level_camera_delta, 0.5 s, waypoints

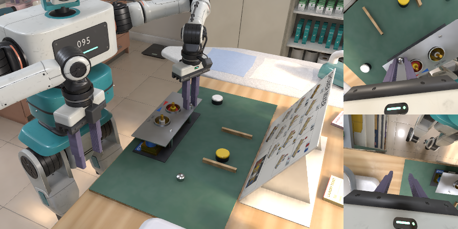R -208 589 658, 0 100 0, 44 0 90, 56. L 66 665 1015, 0 100 0, -78 0 -63, 24. Base. Camera 762, 0 57 82, 100 0 0

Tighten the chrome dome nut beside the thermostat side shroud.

R500500500 L500500500500571500476 B500500500
